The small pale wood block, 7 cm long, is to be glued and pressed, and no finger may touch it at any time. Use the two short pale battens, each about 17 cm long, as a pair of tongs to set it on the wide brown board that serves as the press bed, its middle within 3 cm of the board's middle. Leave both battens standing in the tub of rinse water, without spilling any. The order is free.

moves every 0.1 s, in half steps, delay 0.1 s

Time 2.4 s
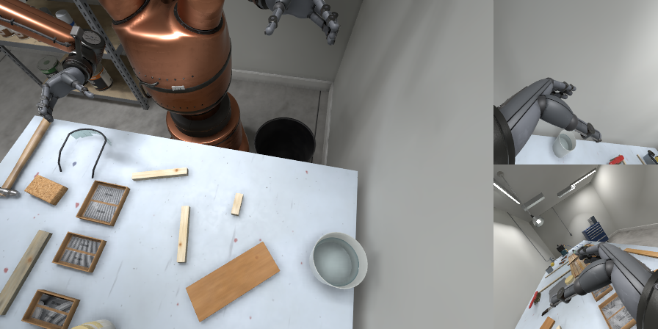C563 R394609345558502419419489442081t513490603i518589604m503590605r489590602e331564405 L518567342494507400400501506080t513510603i518411604m503411605r489410602e497511440

hold
R500504500 L500504500
R500518500e500520500 L500518500e501518498
R500536500e500536500 L500536500e500536500
R500546500e500546500 L500546500e501544498
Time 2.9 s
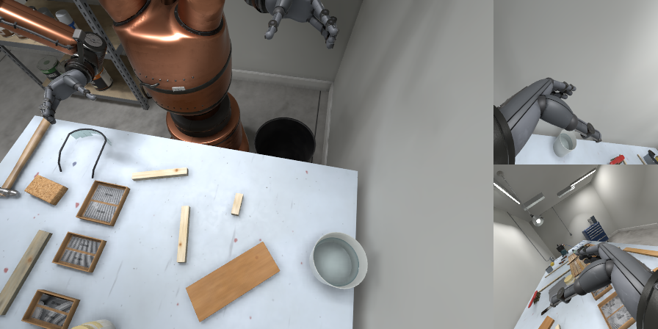C563 R394613345558502419419489442081t513490603i518589604m503590605r489590602e331568404 L518571341494507400400501506080t513510603i518411604m503411605r489410602e498515439

R500546500e501548498 L500548500e502542492
R499544502e501544498 L499544502e501540496
R499536502e499536502 L500534500e498540506
R500520500e501522504 L500520500e496532514
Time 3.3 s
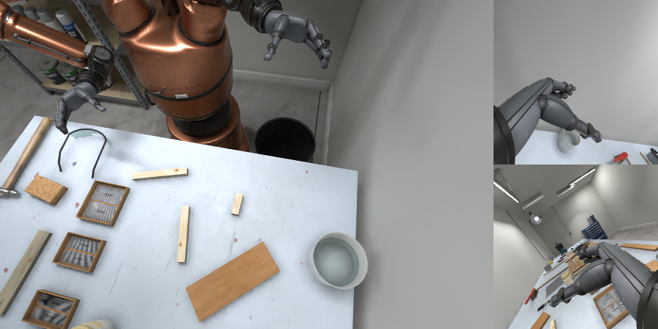C563 R394623345558502419419489442081t513490603i518589604m503590605r489590602e331578404 L518581341494507400400501506080t513510603i518411604m503411605r489410602e498524439

hold
hold
hold
hold
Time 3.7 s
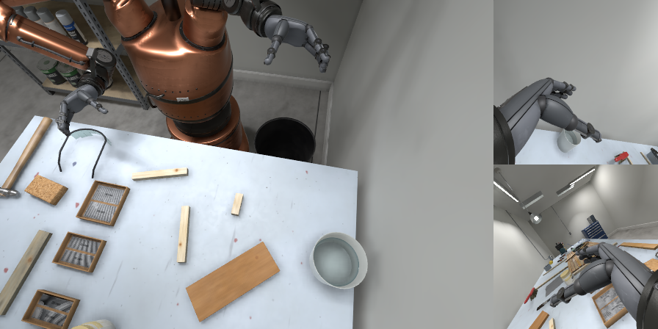C563 R394623345558502419419489442081t513490603i518589604m503590605r489590602e332579405 L518582341494507400400501506080t513510603i518411604m503411605r489410602e497526440

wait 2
Li501500500r500507501
Lm501500500r500532497
Li502500500m502500500r501553476
Lr502548460
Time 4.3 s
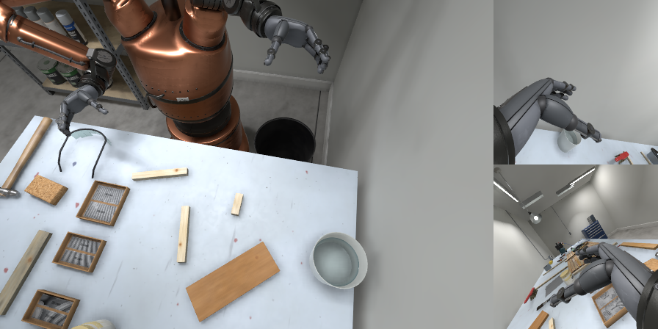C563 R394624345558502418419489442081t513490603i518589604m503590605r489590602e332579405 L518582341494507400400501506080t513510603i519411604m504411605r489429602e497526440

Lr502526457
Lr501506474
Lr501500489
Lr500500496
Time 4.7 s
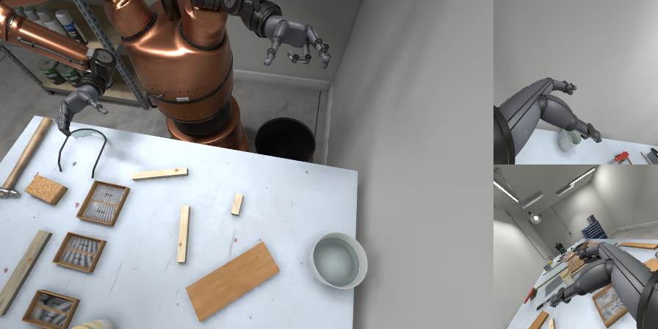C563 R394624345558502419419489442081t513490603i518589604m503590605r489590602e332579405 L518582341494507400400501506080t513511603i520411604m505411605r492466558e497526440

L496506493502504501500t500489501i500514501m500512500
L484518483508510500500t500488501r500500499
L466536474515520498500t500488501i500513500m500512500
L449554466522530496500t500489500i500510500m500512500
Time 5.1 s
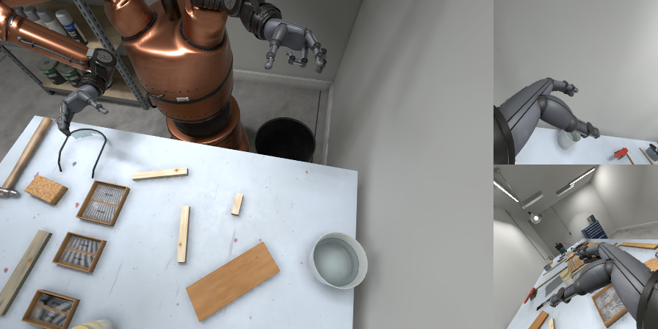C563 R394623345558502419419489442081t513490603i518589604m503590605r489590602e331579405 L515585339489511401401501511066t513501605i520424606m505421605r492466555e498526437

L440568461527534493500t500490500i500505500m500510500
L434574461527538491500t500494500i500505500m500505500
L429576464528540489500t500495500m500504500
L427578470528540487500t500493500i500504500m500504500
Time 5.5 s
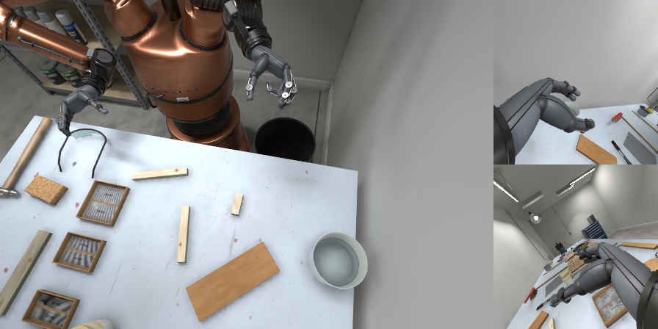C563 R394624345558502419419489442081t513490603i518589604m503590605r489590602e331579405 L501601331464531412407502538048t513491605i520431605m505430605r492466555e499529425

L428578474529540485500t500498500i500501500m500502500
L427578480527540484500t500492499i500505500m500505499r500500499
L426578484524540481500t500502500i500499500m500499500r500500501
L425580488522540479500r500500501
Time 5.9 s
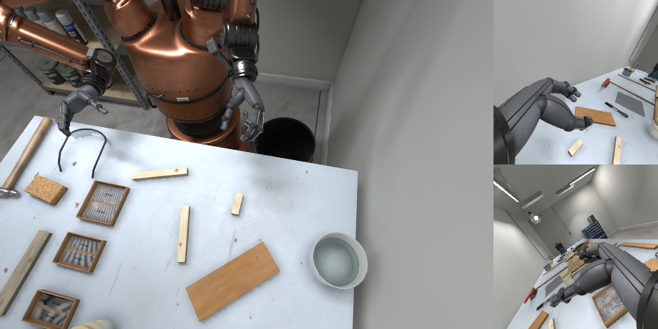C563 R394623345558502419419489442081t513490603i518589604m503590605r489590602e331579405 L484619327446552435423501564038t513485604i520434605m505435605r492466555e499533411

L423580492523540477500r500500501
L422580498521540477500
L422582504517540474500
L421582508516540473500
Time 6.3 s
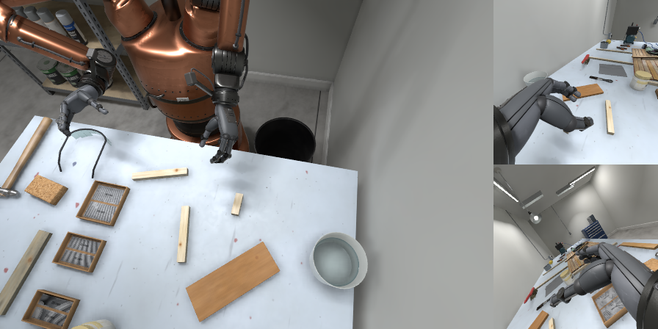C563 R394624345558502419419489442081t513490603i518589604m503590605r489590602e332579405 L466638327441571462447500585044t513489605i520432605m505432605r492466556e495540396

L420584514514540473500
L420586520512538472500
L423582523509536473500
L433576526506532477500
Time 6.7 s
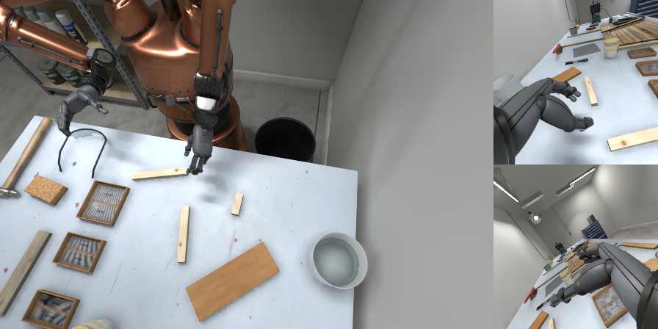C563 R394624345558502418419489442081t513490603i518589604m503590605r489590602e332579405 L449657331450585487475500597044t513489605i520432605m505432605r492466556e483549382

L448562523503524480500
L467546516501516488500
L483528510500508494500
hold
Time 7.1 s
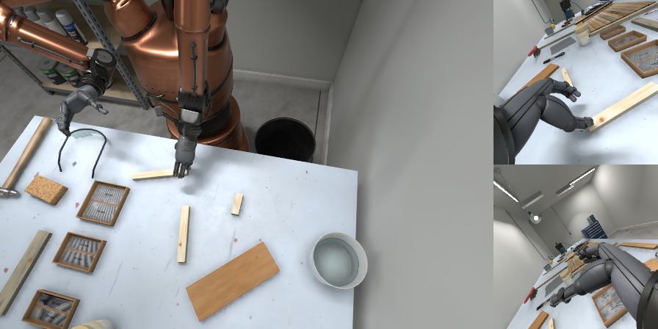C563 R393624345558502418419489442081t513490603i518589604m503590605r489590602e331579405 L440670336459591496491500600044t513489605i520432605m505432605r492466556e474556375

hold
hold
L499500502
hold
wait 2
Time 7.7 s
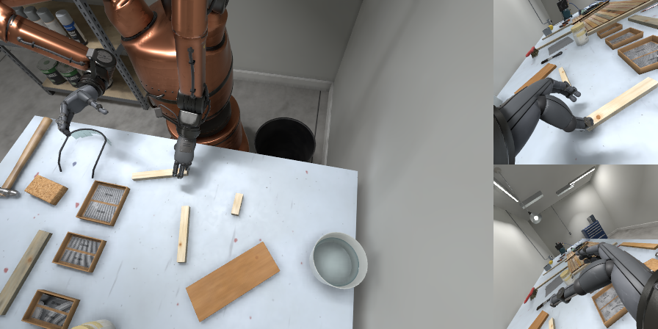C563 R393624345558502419419489442081t513490603i518589604m503590605r489590602e331579405 L439671336460591496491500600044t513489605i520432605m505432605r492466556e474556375

L495516503
L492536506
L492548506
L493550504
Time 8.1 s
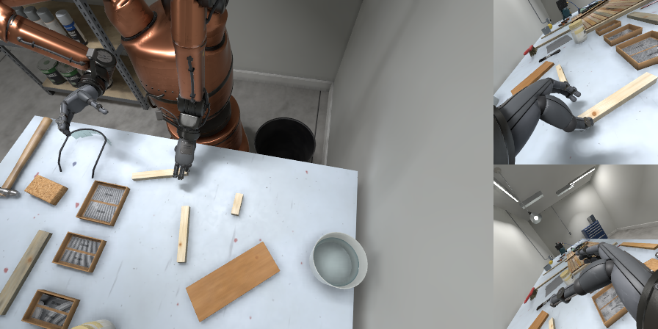C563 R393624345558502419419489442081t513490603i518589604m503590605r489590602e331579405 L438677337460591496491500600044t513489605i520432605m505432605r492466556e472562372

L497546503e485542477
L500536500e488534484
L500520500
hold
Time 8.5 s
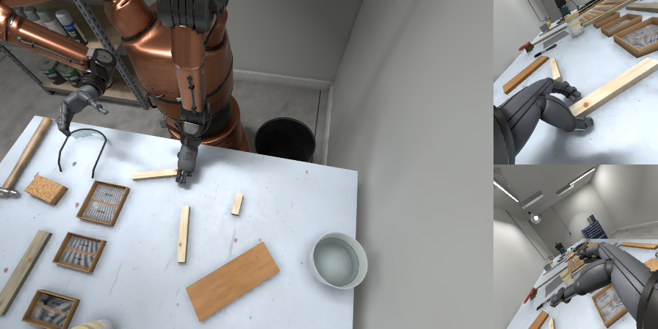C563 R393624345558502419419489442081t513490603i518589604m503590605r489590602e332579405 L437685337459591496491501600043t513489605i520432605m505433605r492466556e470569368

hold
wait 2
Lt500494500i500505500m500504501
hold
Li500505500m500505500
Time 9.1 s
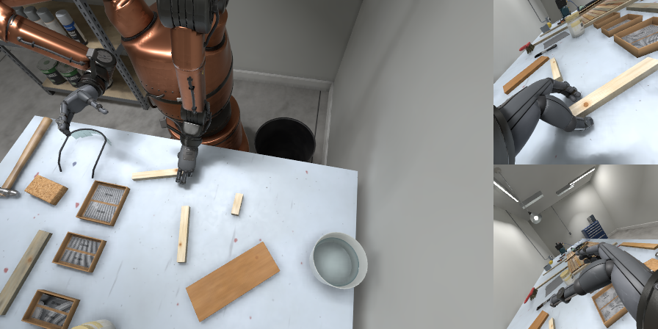C563 R394624345558502419419489442081t513490603i518589604m503590605r489590602e332579405 L438685337459591495491501600038t513485605i520435605m506434605r492466556e470569368

Lt500495500i500505500m499505500
Lt500496500i500505500m499506500
Lt500496500i500505500
Lt500496500i500505500m500505500
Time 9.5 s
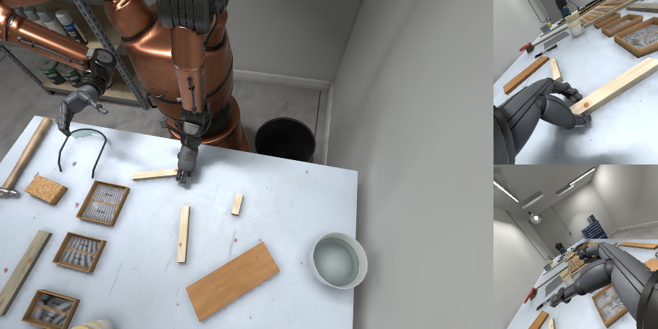C563 R393624345558502419419489442081t513490603i518589604m503590605r489590602e331579405 L437685337459591495491501600029t513481605i520441605m506437605r492466556e470569368

Lt500495500i500505500m500506500
Lt500495500i500505500
Lt500495500i500505500m499506500
Lt500501500i500501500m499506500
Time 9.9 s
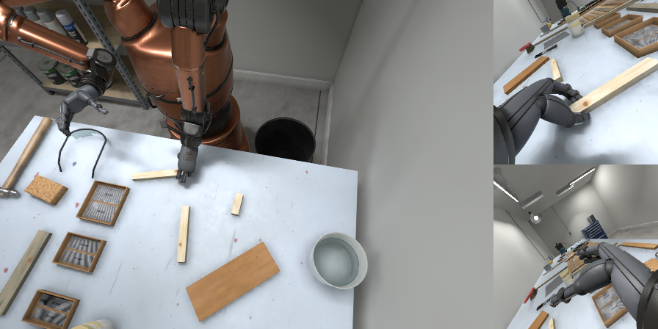C563 R393624345558502419419489442081t513490603i518589604m503590605r489590602e331579405 L437685337459591495491501600022t513478605i520445606m506440605r492466556e470569368

hold
Li500500499m500506500
hold
Lm500506500
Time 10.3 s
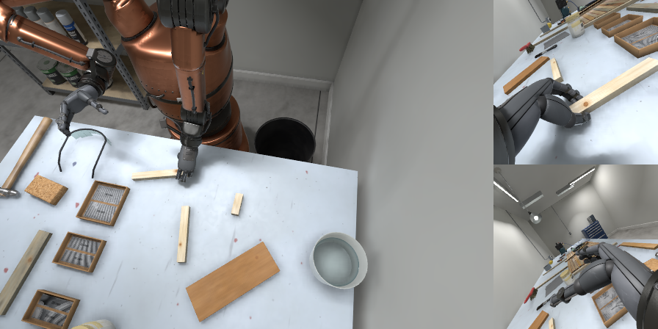C563 R393624345558502419419489442081t513490603i518589604m503590605r489590602e331579405 L437685337459591495491501600022t513479605i520445605m506445605r492466556e470569368

Lm499506500
Lt500494499i500501500m499502499
Lt501486497i499505499m499505498r500500498
Lt502478493i499509498m499509496
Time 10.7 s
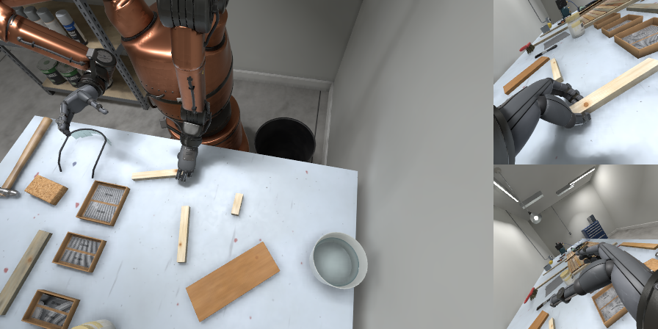C563 R393624345558502419419489442081t513490603i518589604m503590605r489590602e331579405 L437685337459591495491501600020t513478605i520445605m506445605r492466556e470569368

Lt502478492i498510497m499511495r500500497
L508494502502498499500i499511496m499512495
L516474502502492501500t502480493r500500498
L534458497502478501500t501483495i499510497m500511496r500500498
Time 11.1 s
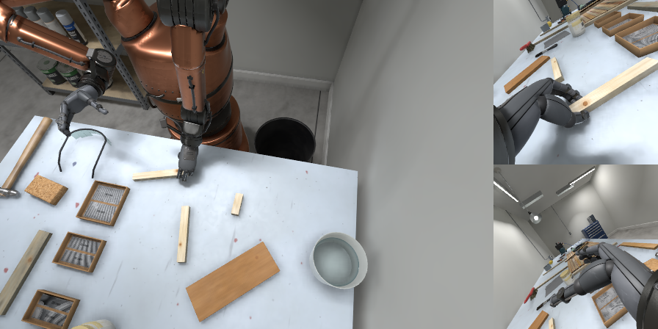C563 R393624345558502419419489442081t513490603i518589604m503590605r489590602e331579405 L439682337460591495489500599017t513476604i520446605m505446605r492466553e471567369

L556452490500462500500t501485496i499507498m500508497r500500498
L572458486500452500500r500500498
L578470486499448502500r500500498
L580478486499448502500t501482495i499508498m499509497r500500498
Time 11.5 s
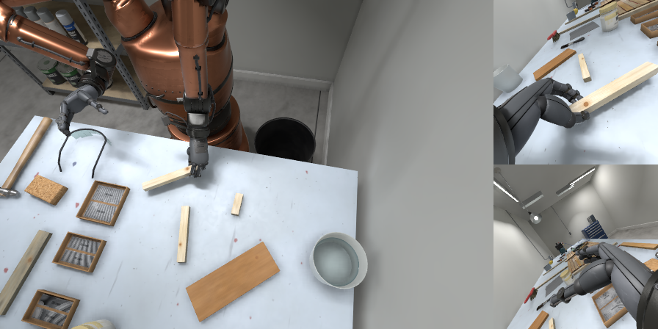C563 R393623345558502419419489442081t513490603i518589604m503590605r489590602e331579405 L454674334463591482456500590018t513477605i520446605m506446605r492466550e473558374

L580484486500448500500t501484495i499507498m499508497r500500498
L578488486500448500500t501483495r500499498
L576494485500448500500
L577498483500448500500t502481494i498509497m500510496
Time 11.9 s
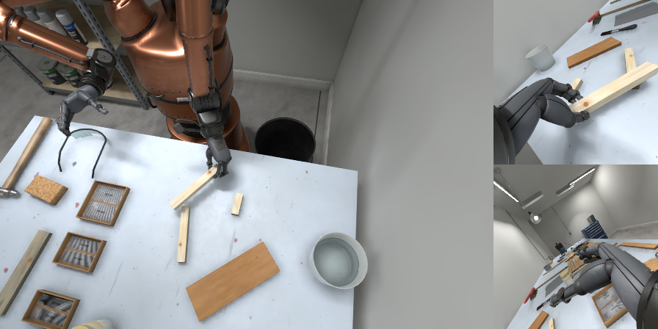C563 R393624345558502419419489442081t513490603i518589604m503590605r489590602e331579405 L472671330473591469425500566018t512477605i520446605m505446605r492466548e474556376

L577502483500448500500t501484495i499507498m500508497r500499499
L577508483500448500500
L573518484500450500500i499508498
L561526487500458500500i499507498r500499499
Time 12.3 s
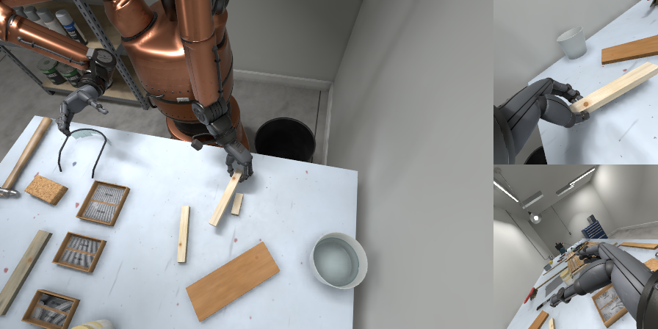C563 R393623345558502419419489442081t513490603i518589604m503590605r489590602e331579405 L489674326487591462405500532018t512477605i520446605m505446605r492465547e473559374

L541530492500472500500
L519524497500486500500
L506512500
hold
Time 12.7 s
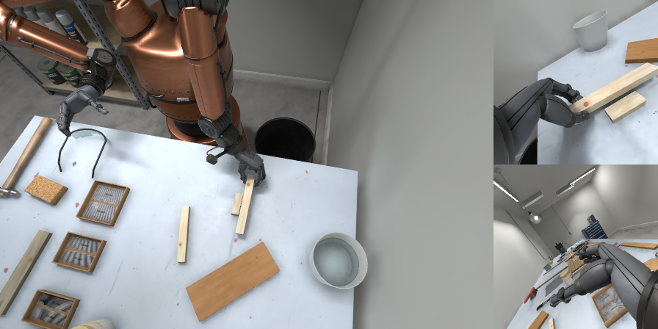C563 R394624345558502419419489442081t513490603i518589604m503590605r489590602e332579405 L495679325493591460402500518018t512477605i520446605m505446605r492464546e472564371

hold
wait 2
L501514502500502500500
L501528504
L499530504498502499500
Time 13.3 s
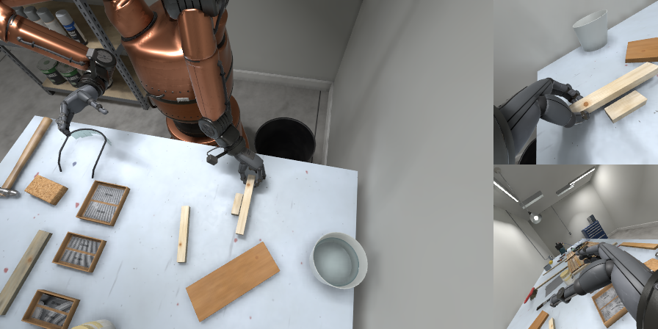C563 R393623345558502419419489442081t513490603i518589604m503590605r489590602e331579405 L495681325492592461402500519018t512477605i520446605m505446605r492464546e472567369

L498522501
L498514501i499508497
hold
Lt502483495
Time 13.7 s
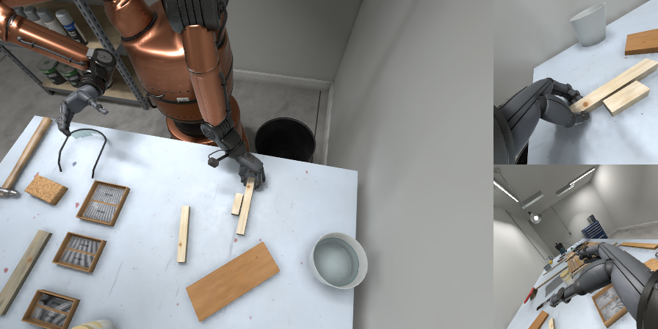C563 R393623345558502419419489442081t513490603i518589604m503590605r489590602e332579405 L495685325492591460402501520018t512477605i520446605m506446605r492464546e472570368

Lt502481494i498509497m499509497
Lt501485496i499507498m500507498
Lt500495499i500502499m500502499
L499502502t500501500i501499500m500499500
Lt500503500i500497500m500497500
Lt500505500i500495500m500495500
Lt500512499i500486500m500485500r500501504
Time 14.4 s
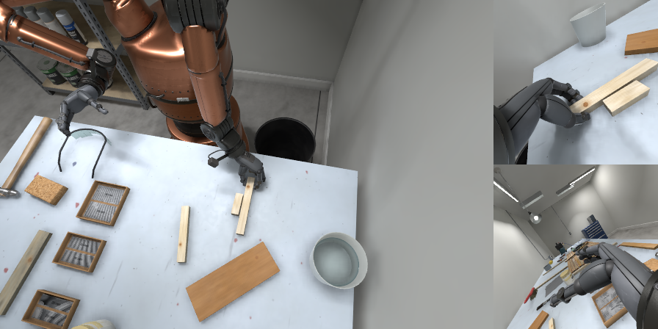C563 R393624345558502419419489442081t513490603i518589604m503590605r489590602e331579405 L495685325492591460402501520022t512480605i520444605m506445605r492464546e472570368

Li500489500m500483500
Lt500507499m499483500r500501504
Lt500502500m499488500r500501505
hold
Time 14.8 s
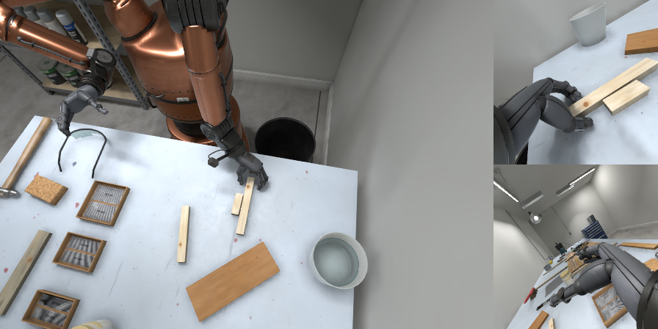C563 R393624345558502419419489442081t513490603i518589604m503590605r489590602e331579405 L495685326492591460402501520046t512490604i520433605m506429604r492465550e472570368

L500498500m499496501r500501504
L496482499m499499501
L491464495499498502500m500502501
L470448488498496501500m501506500
